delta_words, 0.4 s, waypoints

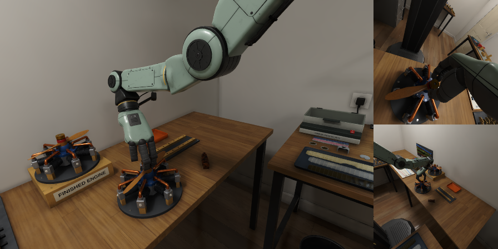R -151 340 546, -4 100 6, 44 7 -90, 35, tips 20 29 149, 31 83 150, 8 83 150, -13 49 80. Base. Camera 475, -2 38 93, 100 5 0

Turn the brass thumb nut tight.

R right 0 tipaway 1 ccw 18 tipright 1 open 1t500500500i500500500m500500500r500500500 B500500500
